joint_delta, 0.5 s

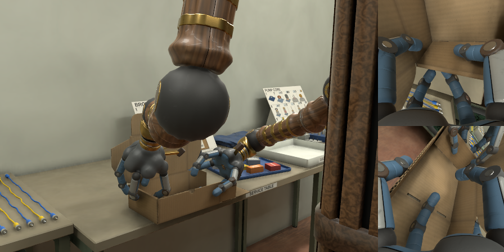R joints 9 2 3 64 65 -87 -25, 500 -64 50, 5 91 -40, 100 -6 -1, 156, tips 0 -81 180, 50 0 179, 4 94 180, -18 1 177. L joints -69 -20 39 102 0 -63 69, 541 154 62, 44 -4 -90, -74 -59 -34, 57, tips 0 46 178, 60 0 179, 0 -30 179, -10 1 177. Torso joints 639. Base. Camera -329 709 442, 74 -65 -17, -66 -75 0

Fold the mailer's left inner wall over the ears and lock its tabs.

R501512501468510492480488t500501500i500500499m490500498r487496504 L429512556477507464332503t500504503i500500500m500500500r500502502 T499 B500500500
